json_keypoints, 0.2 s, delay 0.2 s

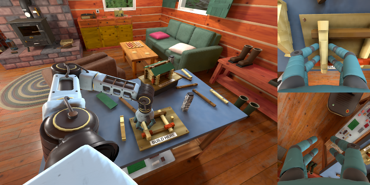R 396 -174 190, 1 -1 -100, -34 94 -1, 32, tips 19 -24 131, 19 24 131, -19 24 131, -19 -24 131. L 335 295 47, 0 0 -100, 93 -37 0, 20, tips 19 18 131, 19 -19 131, -19 -18 131, -19 19 131. Base. Head 50 42. Camera 106 65 572, 48 57 -67, 77 -64 0
{"right": {"points": [395.4, -173.7, 309.8, 405.2, -198.6, 190.0, 387.7, -150.1, 189.6], "thumb": [18.6, -23.6, 130.9], "index": [18.6, 24.1, 131.1], "middle": [-18.6, 23.6, 130.9], "ring": [-18.6, -23.5, 130.8]}, "left": {"points": [334.7, 295.0, 167.3, 353.6, 287.1, 47.3, 316.0, 302.0, 47.3], "thumb": [18.6, 17.9, 131.2], "index": [18.6, -18.7, 131.4], "middle": [-18.6, -17.8, 131.0], "ring": [-18.6, 19.0, 130.8]}, "base": [0.0, 0.0, 0.000], "head": [0.874, 0.732]}

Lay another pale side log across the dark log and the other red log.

{"right": {"points": [395.6, -173.6, 309.8, 405.4, -198.5, 190.0, 387.8, -150.1, 189.6], "thumb": [18.6, -23.9, 130.8], "index": [18.6, 24.0, 131.0], "middle": [-18.6, 23.5, 130.9], "ring": [-18.6, -24.5, 130.7]}, "left": {"points": [334.5, 295.9, 184.1, 358.1, 286.0, 64.1, 310.8, 304.8, 64.1], "thumb": [18.6, 23.5, 131.3], "index": [18.6, -24.2, 131.4], "middle": [-18.6, -23.8, 130.9], "ring": [-18.6, 23.0, 130.8]}, "base": [0.0, 0.1, 0.000]}
